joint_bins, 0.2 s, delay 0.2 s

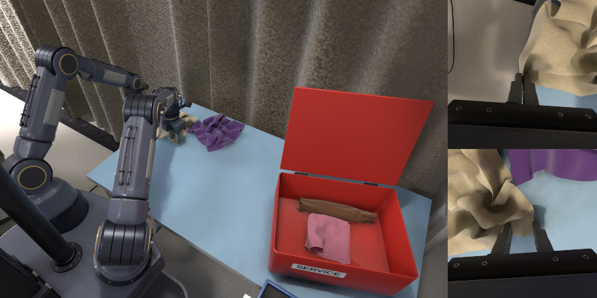R joints -36 72 -16 57 -2 62 40, 561 83 14, 1 0 -100, -16 -99 0, 34. L joints -8 47 -21 82 -6 51 5, 548 267 23, 0 0 -100, 15 -99 0, 2. Torso joints 515. Base. Camera -75 -577 868, 59 38 -72, 54 -84 0

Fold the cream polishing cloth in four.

128 128 128 128 128 128 128 69 128 128 128 128 128 128 128 0 128 128 128 128
